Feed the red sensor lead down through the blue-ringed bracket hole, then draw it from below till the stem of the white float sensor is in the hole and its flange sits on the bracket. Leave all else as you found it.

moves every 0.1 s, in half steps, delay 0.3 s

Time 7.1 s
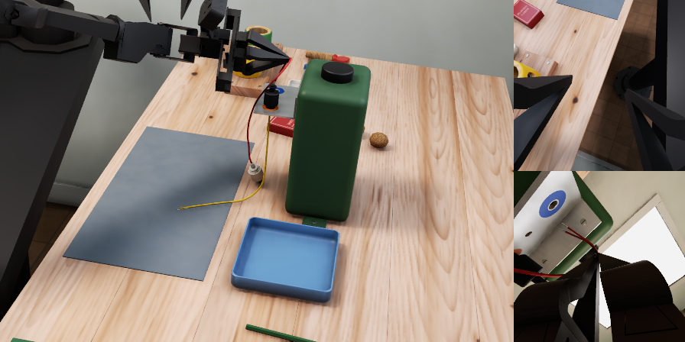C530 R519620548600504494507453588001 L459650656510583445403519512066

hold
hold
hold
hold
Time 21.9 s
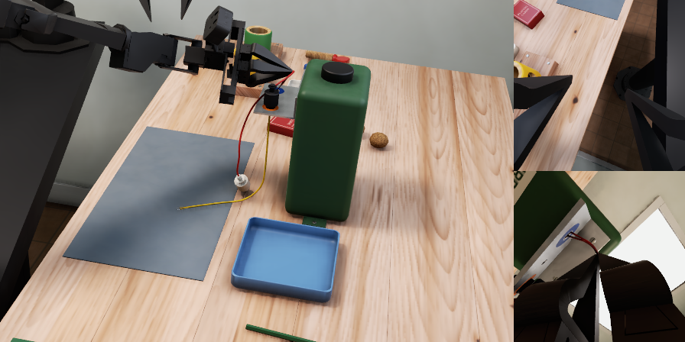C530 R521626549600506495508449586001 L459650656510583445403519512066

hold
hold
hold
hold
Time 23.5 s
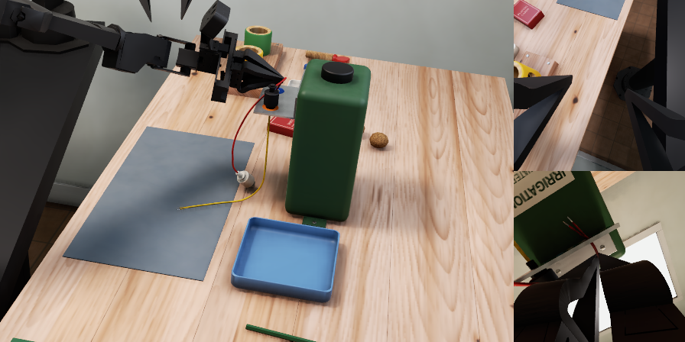C530 R518630550599512495508477597001 L459650656510583445403519512066

hold
hold
hold
hold
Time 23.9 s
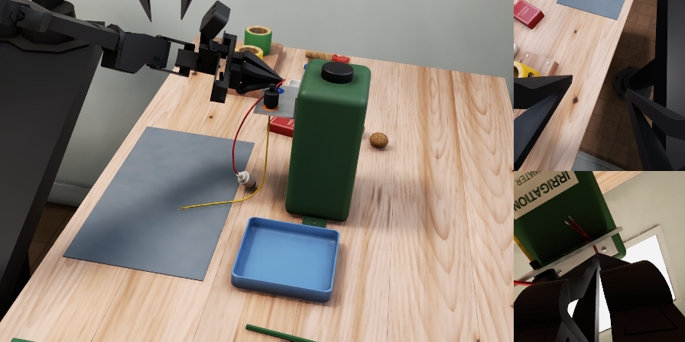C530 R518630550599513495508478597001 L459650656510583445403519512066

hold
hold
hold
hold
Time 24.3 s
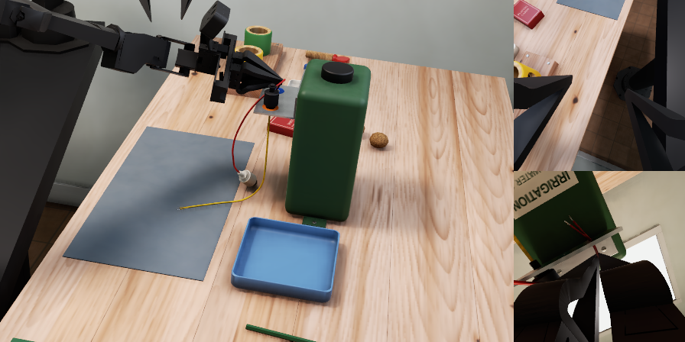C530 R518630550599513495508478597001 L459650656510583445403519512066

hold
hold
hold
hold
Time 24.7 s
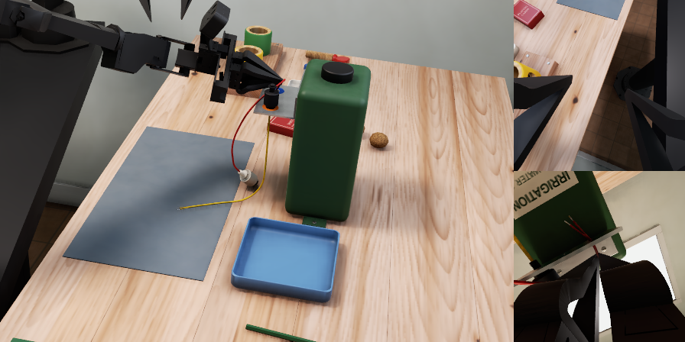C530 R518630550599513495508478597001 L459650656510583445403519512066

hold
hold
hold
hold
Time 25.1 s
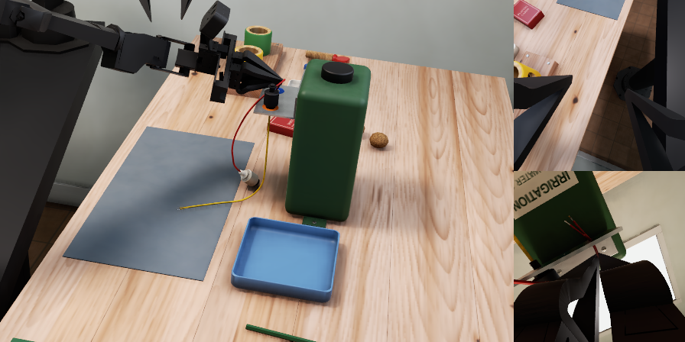C530 R518630550599513495508478597001 L459650656510583445403519512066

hold
hold
hold
R494480505495500497500
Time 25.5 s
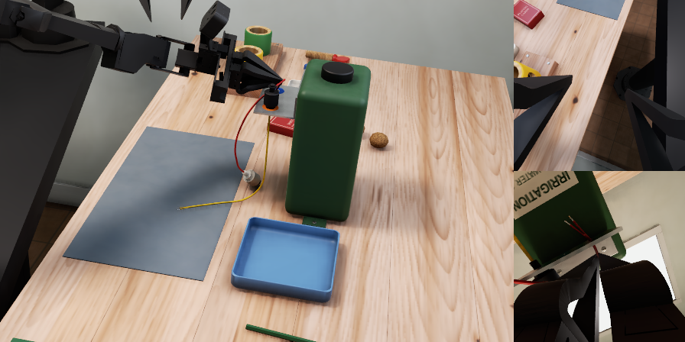C530 R518630550599513495508478597001 L459650656510583445403519512066

R493496508490498500500
R492504509486498501500
R492508509487498503500
hold
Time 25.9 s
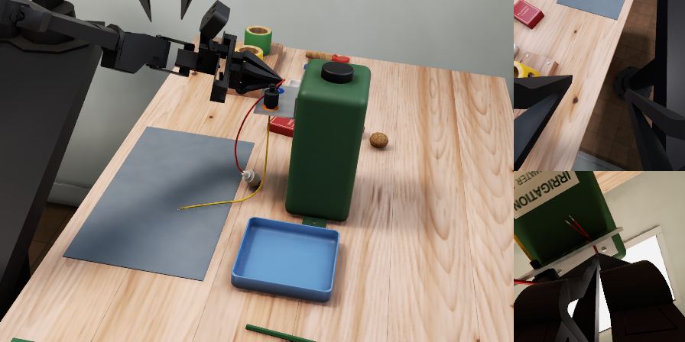C530 R518630550599513494508480598001 L459650656510583445403519512066

hold
hold
hold
hold
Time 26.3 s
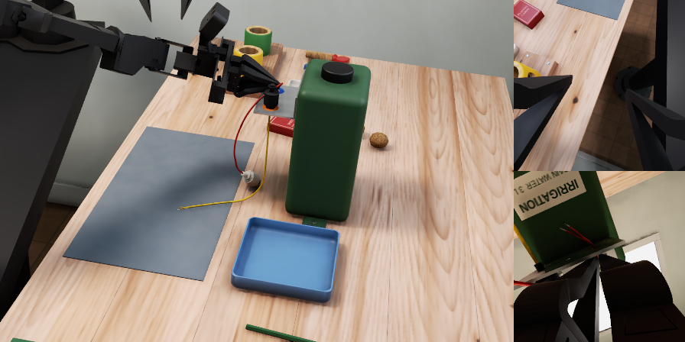C530 R517633550599515494508486599001 L459650656510583445403519512066

R497488502499500498512
hold
hold
R498488501
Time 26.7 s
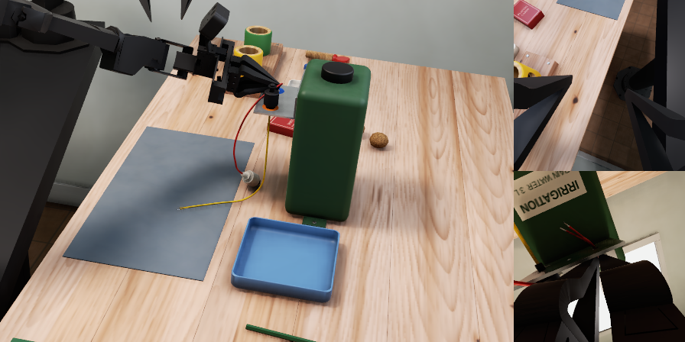C530 R517633550599515494508486599004 L459650656510583445403519512066

R496486501
R480474503501502494500
R461460505498506491500
R436460510494510489500
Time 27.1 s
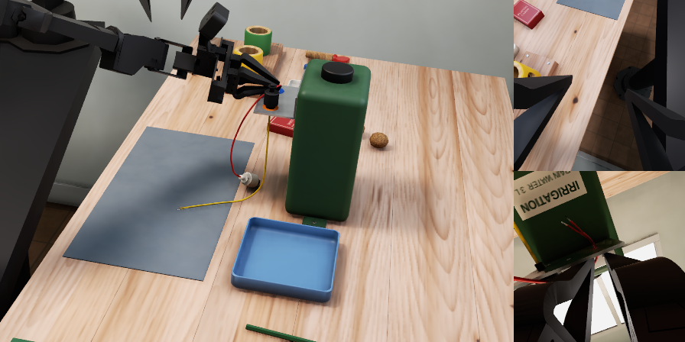C530 R517633550599515494508487599012 L459650656510583445403519512066

R421466516491514489515
R425490524487520490500
R443516525484526490500
R472534517487522493500
